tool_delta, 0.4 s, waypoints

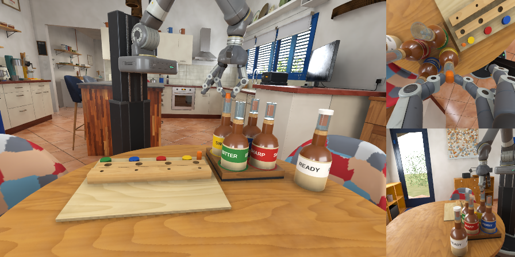R 146 47 771, -3 100 1, -92 -4 39, 16, tips 0 -23 175, 30 95 176, 0 16 178, -30 108 171. Camera 348, 1 26 97, 100 -5 0

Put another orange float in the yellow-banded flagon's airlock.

R500500500500500498499t500499500i500500500m500500500r500501499
